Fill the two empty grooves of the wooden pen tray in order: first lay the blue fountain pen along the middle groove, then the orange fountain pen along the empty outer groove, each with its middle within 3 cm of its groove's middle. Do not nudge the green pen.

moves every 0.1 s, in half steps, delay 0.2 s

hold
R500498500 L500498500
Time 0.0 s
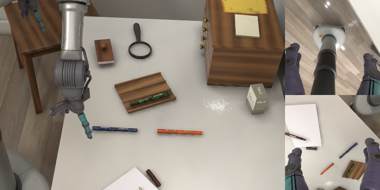C547 R467721432500600500431500572083t500450596i508549597m492549597e461641472 L422730539500600500569500427083t500550596i508451597m492451597e387658570

hold
Re498504502 Le498502502
hold
Re496506506 Le498504502
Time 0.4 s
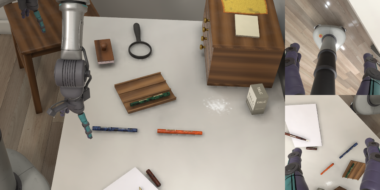C547 R467721432500600500431500572083t500450596i508549597m492549597e461641472 L422730539500600500569500427083t500550596i508451597m492451597e387658570

Re495508508 Le496506502
Re493510509 Le496508504
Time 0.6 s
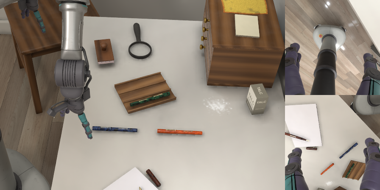C547 R467721432500600500431500572083t500450596i508549597m492549597e461641472 L422730539500600500569500427083t500550596i508451597m492451597e387659570

Re493510509 Le494508504
Re493514511 Le494510504
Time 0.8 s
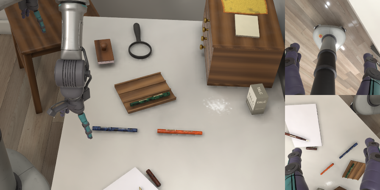C547 R467721432500600500431500572083t500450596i508549597m492549597e460642473 L422730539500600500569500427083t500550596i508451597m492451597e386659571

R500498500e491516513 Le494512504
Re491516511 Le494512502
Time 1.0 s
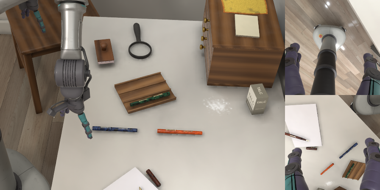C547 R467721432500600500431500572083t500450596i508549597m492549597e459643474 L422730539500600500569500427083t500550596i508451597m492451597e386660571

Re489518511 Le492512503
Re489520513 Le492514503
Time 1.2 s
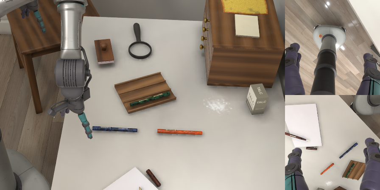C547 R467721432500600500431500572083t500450596i508549597m492549597e458645475 L422730539500600500569500427083t500550596i508451597m492451597e385662571

Re489522513 Le492516503
Re489522511 L500498500e492516503
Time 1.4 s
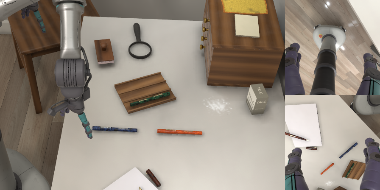C547 R467721432500600500431500572083t500450596i508549597m492549597e457648477 L422730539500600500569500428083t500550596i508451597m492451597e384664572

Re489522511 Le492518503
Re489522509 Le492518501
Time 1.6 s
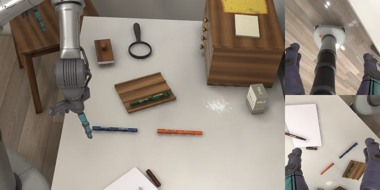C547 R467721432500600500431500572083t500450596i508549597m492549597e456649478 L422730539500600500569500428083t500550596i508451597m492451597e384665572

Re489524509 Le492518501
Re489524509 Le492518501
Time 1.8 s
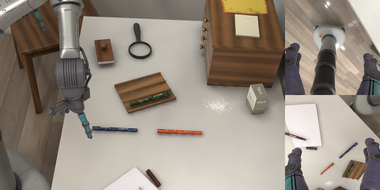C547 R467721432500600500431500572083t500450596i508549597m492549597e455652479 L422730539500600500569500427083t500550596i508451597m492451597e383667572

Re489524509 Le492518499
Re489526507 Le492518499
